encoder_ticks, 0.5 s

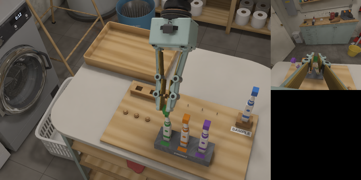R joints 2 42 94 54 71 63, 806 235 1125, -15 77 -62, 97 1 -23, 17. Torso joints 159. Camera 629 723 1839, 30 -55 -78, -91 -40 -8
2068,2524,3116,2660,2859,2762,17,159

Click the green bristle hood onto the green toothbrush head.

2050,2467,3202,2684,2714,2641,9,159
